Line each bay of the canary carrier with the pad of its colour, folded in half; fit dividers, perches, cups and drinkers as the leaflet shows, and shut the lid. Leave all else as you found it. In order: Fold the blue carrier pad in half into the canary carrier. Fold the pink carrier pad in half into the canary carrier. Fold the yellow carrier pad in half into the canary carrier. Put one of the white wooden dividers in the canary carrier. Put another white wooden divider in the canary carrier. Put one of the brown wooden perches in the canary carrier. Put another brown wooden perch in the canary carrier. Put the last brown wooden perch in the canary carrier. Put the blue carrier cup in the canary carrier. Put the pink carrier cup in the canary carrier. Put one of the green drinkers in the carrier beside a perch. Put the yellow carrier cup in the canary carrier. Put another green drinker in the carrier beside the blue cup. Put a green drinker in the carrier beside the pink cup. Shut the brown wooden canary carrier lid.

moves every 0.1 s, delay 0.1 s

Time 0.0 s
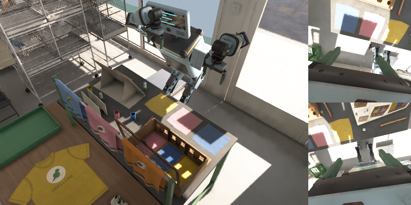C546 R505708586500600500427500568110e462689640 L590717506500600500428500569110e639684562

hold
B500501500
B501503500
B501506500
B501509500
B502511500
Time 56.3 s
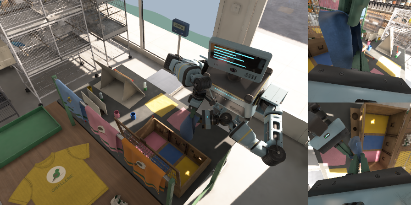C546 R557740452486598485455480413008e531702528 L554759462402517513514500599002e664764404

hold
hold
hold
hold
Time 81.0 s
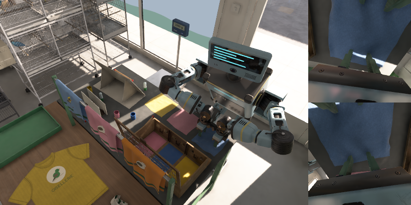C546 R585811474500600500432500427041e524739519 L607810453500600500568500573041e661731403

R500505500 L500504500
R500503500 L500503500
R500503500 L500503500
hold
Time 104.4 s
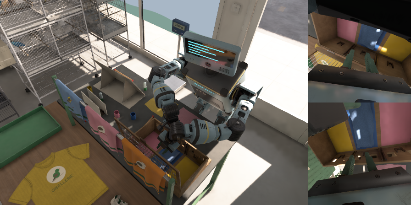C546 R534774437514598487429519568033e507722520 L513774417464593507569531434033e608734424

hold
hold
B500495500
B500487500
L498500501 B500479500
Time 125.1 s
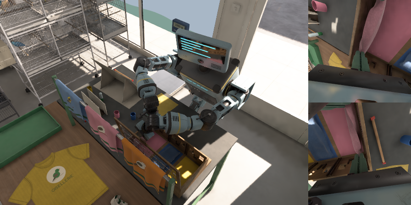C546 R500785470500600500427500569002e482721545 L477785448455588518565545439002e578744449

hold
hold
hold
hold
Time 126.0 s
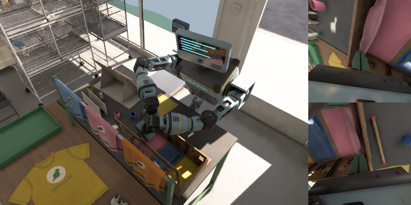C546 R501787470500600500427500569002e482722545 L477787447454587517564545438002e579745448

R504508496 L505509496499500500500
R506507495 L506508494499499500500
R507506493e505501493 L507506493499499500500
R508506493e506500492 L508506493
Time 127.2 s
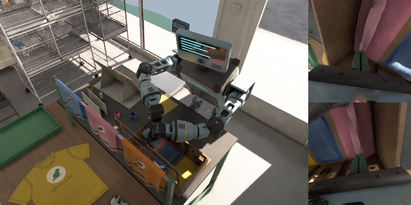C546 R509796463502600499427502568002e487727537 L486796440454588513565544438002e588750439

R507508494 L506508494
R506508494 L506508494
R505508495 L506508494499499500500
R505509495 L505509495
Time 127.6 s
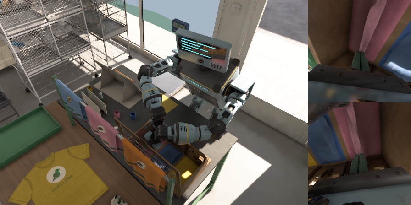C546 R512800460503600498427503568002e489730534 L488800437454588512565543437002e591752437

R505510496499501499500 L504510496
R505510496 L505510495
R504509496e504503495 L505509495499500501500
R504509496e505501495 L504508496
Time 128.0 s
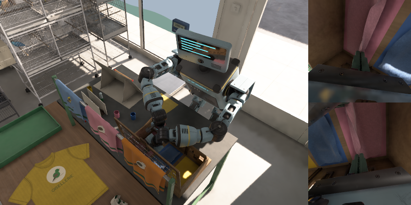C546 R514804458503600497428505569002e490733532 L491804435454588511566543438002e593754436

R505508496e504504495 L503508497e503501498
R503506497 L503507497
R502504498 L502504497
hold
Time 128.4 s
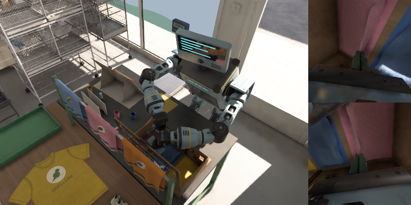C546 R515807457503600497428505569002e492734530 L492807434453587510565543437002e595755435

L500501500499500500500
R500500500
hold
R500500500500500499531 L500500500500500500531
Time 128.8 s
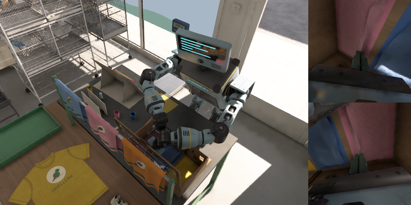C546 R516808456503600497428505569002e492734530 L492808433453588510565542437002e595756435

hold
R500500500500500500500
R500500500
R500499500 L501501499
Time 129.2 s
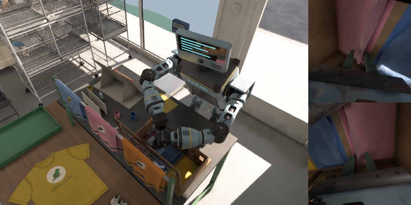C546 R516808456504600497428505569033e492735530 L492807434453587510565542437033e595755435

R500494500 L501495499
R500487500 L501488499
R500480499 L500480500
R500476500 L499475501
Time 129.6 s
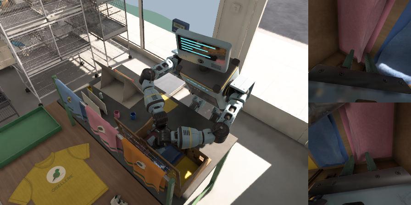C546 R516805456504600497427505569033e492733530 L493805433453588510565542437033e595754435

R499474500 L499473501
R500474500e502484503 L500474501
R501474501 L501474501
R501473501 L501473501500500500503
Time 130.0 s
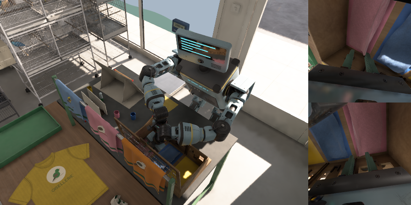C546 R516794456504600497428505569033e492727532 L492794433453588510565542437033e595749434

R501473501 L501473501e500484500
R501474501500500500503 L501474501e500483500
R501474501 L501474501
R501475501 L501475501
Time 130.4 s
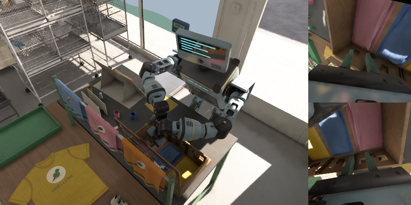C546 R516782457504600497428505569036e493722533 L493782434453588510565542437036e595742434

R501479501 L500479501
R501487501 L500487501
R500494500 L500493500
hold
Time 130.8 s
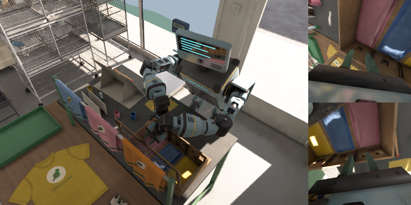C546 R517773457504600497428505569036e494718534 L493773434453588510565542437036e595738435

R500500500
Re501496501
hold
hold
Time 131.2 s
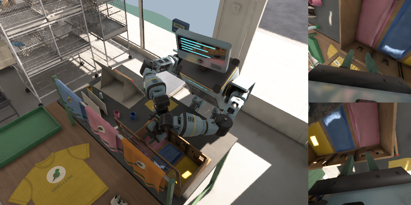C546 R517773457504600497428505569036e494717534 L493773434453588510565542437036e595738435

hold
hold
R499507500500500500494 L500506500501500500494
R498514500500500500483 L499513500501500500483
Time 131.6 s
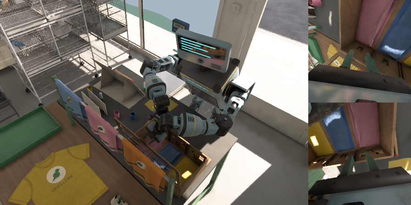C546 R517773457504600497428505569036e494717534 L493773434453588510565542437036e595738435

R497520499 L498520499
R496525499500500500487 L498525499500500500490
R496527499 L498527499
R496527499500500500491 L498526499499500500492e500510500
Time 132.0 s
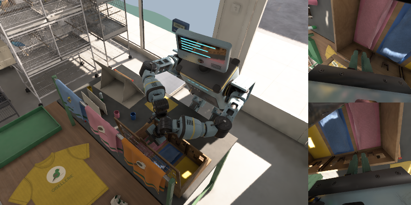C546 R515781457504600497427505569009e493721533 L493781434453588510565543437008e595743435

R497527500 L498526500e500511501
R497527500 L499526500e501511500
R498527500e498512499 L499527500
R499527500e499510499 L500526499
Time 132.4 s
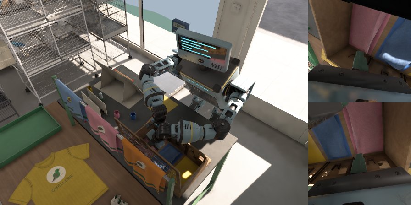C546 R514793457504600497427505569000e491727532 L492792434453588510565542437000e594748435

R500520500 L500519500
R500515500 L500514500
R501511499 L501511499
R502509498 L502509497
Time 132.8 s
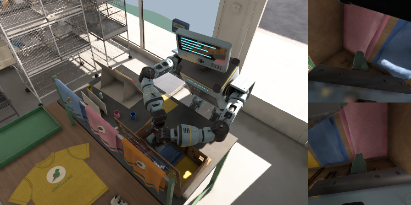C546 R514803457504600497427505569000e491732531 L492802434453588510565542437000e594752435

R503509497 L503509497
R503509497 L503509497
R503509497 L503509497
R502509497 L503509497
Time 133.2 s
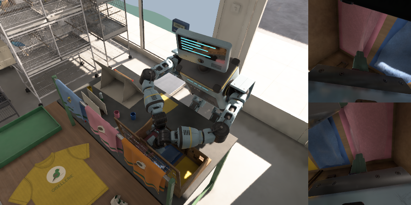C546 R515806456504600497427505569000e492734530 L493805433453588510565542437000e595754435

R502507498 L502508498
R502506499 L501507499
R501505499 L501505499
R500505500 L501504500
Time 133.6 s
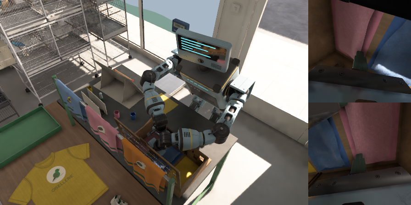C546 R516810455504600497427505569000e493736529 L494809432453588510565542437000e596756435

hold
R500506500
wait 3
R500499500 L500498500
R500491500 L500490500
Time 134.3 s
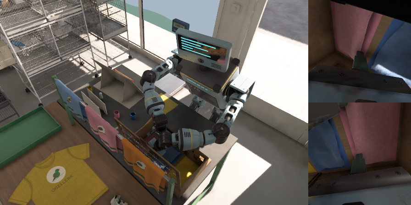C546 R516810455504600497427505569000e493737529 L494809432452587510565542437000e596757434

R500480499 L500479500
R500472500500500500510e500483502 L501472500500500500510
R501471501500500500508e501481504 L500471501500500500508
R501471502500500500511 L500471501500500500511
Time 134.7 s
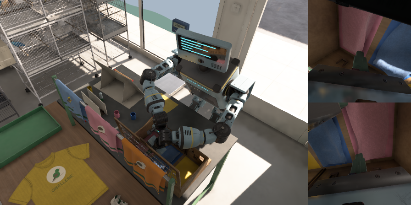C546 R516803455504600497427505569005e493733529 L494802432453588510565542437005e597753434

R500472502 L500472502
R500471502500500500520 L500471502501500500516e500484500
R501471503 L501473502e500483500
R501471503500500500510 L500473502500500500510
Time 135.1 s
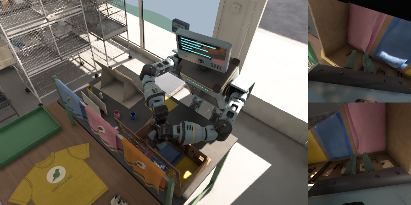C546 R516790456504600497427505569026e493726531 L494789432453588510565542437026e597746433

R501472503 L500472503
R500472502500500500505 L500472503500500500505
R500478502 L501479502
R500486501 L500486501
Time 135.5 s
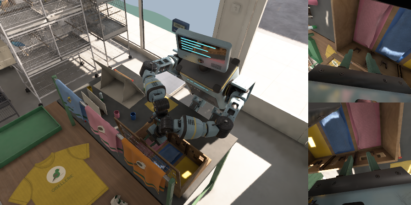C546 R516777457504600497427505569041e493720533 L494777433453588510565542437041e596740434

R500493501e502494501 L500493500
hold
R501500500 L500500500
hold
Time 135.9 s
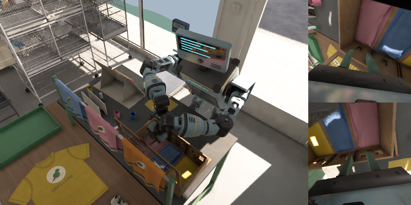C546 R516773457504600497428505569041e494717534 L494773434453588510565542437041e596738434

R500501501500499500500 L500501500500499500500
R501500505500496500500 L500501502502497499500
R501499511500493501500 L501501503505494498503
R502498517501490501500 L502502504508490496500
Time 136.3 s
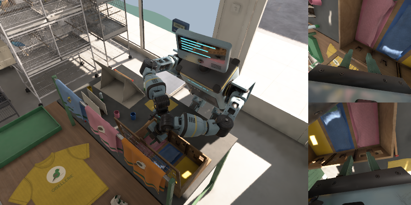C546 R517773458504600497426505567041e493717534 L494773434453588510567543439041e596738434

R503498521501487501500 L502503505510487495504
R503498522501486501500 L501503506511486495500e497496502
R503498523501486501500e490494515 L502503506510486495503e497497502
R504498523501486501500e490493516 L502502504509486495500
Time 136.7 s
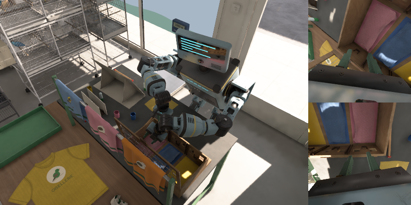C546 R518772467502600498415503552041e489716540 L495774436457589515579545459047e594738435

R504498522500486501500e491495514 L501502504509485495503
R503500523501485501500e491498514 L500505503509485494500
R502498523501485501500 L499503503508485494504
R502500522501486501500 L499502503507485494500
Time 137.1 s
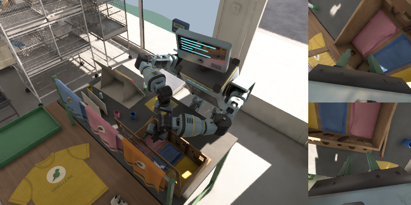C546 R519772477501600500405501532041e485714547 L495775438460590518589542484053e593738436

R502503521500486501500 L500503503507485494503
R502504520500486500500 L500503503508485495500
R501505519501486500500 L500503503508485495504
R500506519501486500500 L500503503508485494500
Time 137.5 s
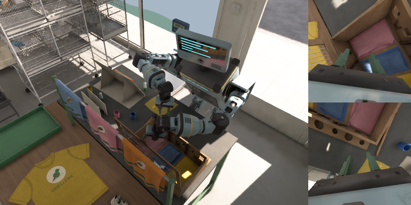C546 R520772486500600500401500511041e480714553 L495776439464591520593535510060e591738437

R501506519500486500500 L500503503508485494503
R501506519500486500500 L499503503508485495500
R501505519500486500500e493501514 L499503503508485495504e497497502
R501505519500486500500 L500503504508485494500
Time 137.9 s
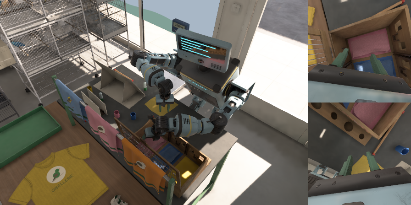C546 R520775495500600500401500489041e476716558 L495778440467591523590524535067e589739439

R501505519500486500500 L500502503508485494503
R500506519501486500500 L499503503508485494500
R500506519501486500500 L499504503507485495503
R501505519500486500500 L499508503507486495500
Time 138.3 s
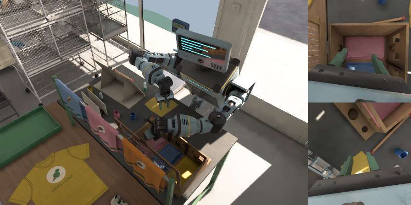C546 R520777503500600500405500467041e473718565 L495779442469591527581510558074e587739440

R501505520500485500500 L500514503507488495500
R501506519500485500500 L499524503504492497500
R501506519500486500500e496502514 L499533501
R501506519500486500500 L500536500
